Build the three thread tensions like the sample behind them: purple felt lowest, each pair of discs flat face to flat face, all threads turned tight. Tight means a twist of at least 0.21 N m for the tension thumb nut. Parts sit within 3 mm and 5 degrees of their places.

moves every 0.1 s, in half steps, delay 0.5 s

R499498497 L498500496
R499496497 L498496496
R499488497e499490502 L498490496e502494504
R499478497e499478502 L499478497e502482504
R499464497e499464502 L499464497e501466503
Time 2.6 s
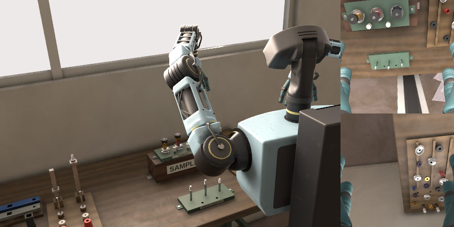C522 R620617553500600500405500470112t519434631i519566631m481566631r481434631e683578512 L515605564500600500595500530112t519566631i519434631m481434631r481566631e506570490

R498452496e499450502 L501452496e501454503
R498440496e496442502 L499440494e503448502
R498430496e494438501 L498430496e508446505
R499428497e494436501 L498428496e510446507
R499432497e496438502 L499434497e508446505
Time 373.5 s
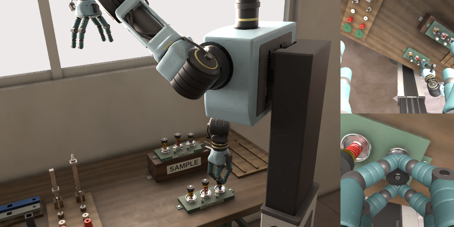C522 R538680513500600500580500560000t519498630i519504630m481504630r481497630e560592578 L431546528500600500559500580112t519566631i519434631m481434631r481566631e467511463

R501498498500652500500t499509495i500484491
R501498498502654501500m500484491
R501498498502654501500
R501498498502654501500
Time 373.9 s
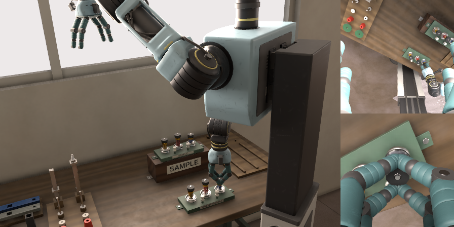C522 R537680513500600500599500484000t519498630i519504630m481503630r481498630e570598577 L431546528500600500559500580112t519566631i519434631m481434631r481566631e467511463

R499498497500652500500
R499498497500652500500t499510494i500483490m500483490
R499498497500652500500
R499498497500652500500
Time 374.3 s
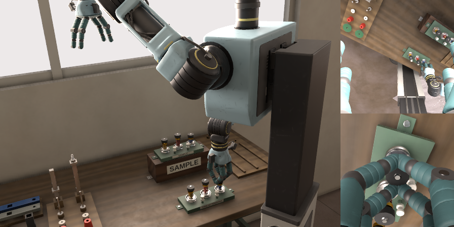C522 R538680513500600500556500417000t519498630i519504630m481503630r481498630e579603573 L431546528500600500559500580112t519566631i519434631m481434631r481566631e467511463

R501498498500652500500t499511495
R501498498502652501500
R501498498502654501500e542516451
R499498497502654501500r500517490
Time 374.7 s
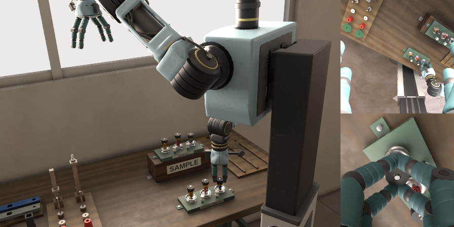C522 R538680513500600500478500403000t519498630i519504630m481503630r481497630e587607568 L431546528500600500559500580112t519566631i519434631m481434631r481566631e467511463

R501500498500654500500t499510494i500484491m500484491r500516491
R499498497500652500500t499510495i500485492
R502498497500652500500
R501498496500652500500t499511494i500483490m500483490r500517490
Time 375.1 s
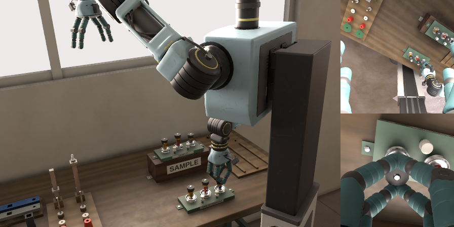C522 R538680513500600500414500449000t519497630i519503630m481503630r481497630e595611561 L431546528500600500559500580112t519566631i519434631m481434631r481566631e467512463

R501498496502652501500i500484491
R501500496502650501500t499510494m500484491r500515491e535506418
R501500496502632501500t499505496i500490494m500490494r500509494
R499498497500608500500t499496500i500502499m500502499r500498499
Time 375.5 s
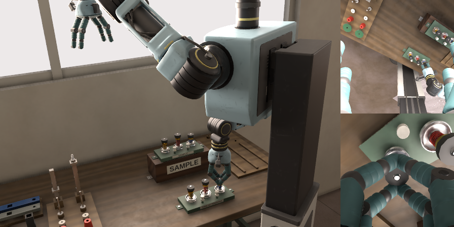C522 R537680513500600500404501529000t519497630i519503630m481503630r481497630e602613552 L431546528500600500559500580112t519566631i519434631m481434631r481566631e467511463

R499498497500572500500t499489502i500510501m500510501r500489501
Rt499488502i500512502m500512501r500488502
Rt499489502i500513502m500512502r500487502
R501500498t500496500i500510501m500509501r500490501
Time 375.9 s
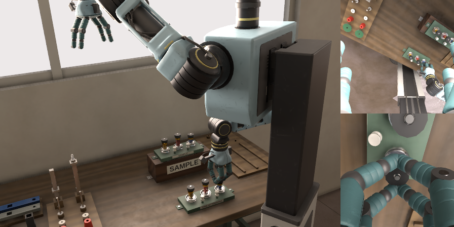C522 R538680513500600500455500589000t519498630i519503630m481503630r481497630e608615540 L431546528500600500559500580112t519566631i519434631m481434631r481566631e467511463

Ri500503500m500502500r500496500
Rt500501500i500499500m500499500r500501500
Rt500501500
hold
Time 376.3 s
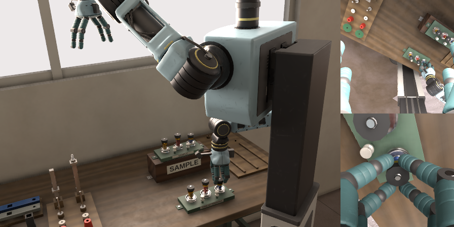C522 R537680513500600499492501600008t518487631i519511631m481512631r481489631e611615531 L431546527500600500559500580112t519566631i519434631m481434631r481566631e467511463

R501498498500486500500
R501498498500462500500
R501498498502428501500
R500498500502394501500
R502500501500370500500
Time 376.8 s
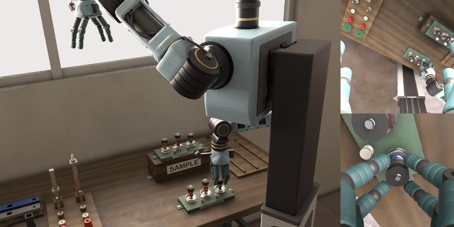C522 R537680513500600500493500600014t518485631i519515631m481515631r481484631e611615531 L431546528500600500559500580112t519566631i519434631m481434631r481566631e467511463

R502500501500356500500e462494587
R503500499498352499500
R503500499500350500500
R503500499501348498500
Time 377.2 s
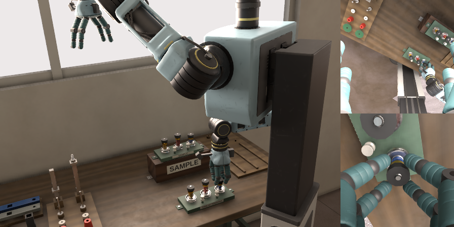C522 R537680513500600500478500597013t518485631i519515631m481515631r481485631e610615534 L431546527500600500559500580112t519566631i519434631m481434631r481566631e467511463

R501500498500348500500
R501500498499348497500
R502500501499348497500
R502500501501348498500
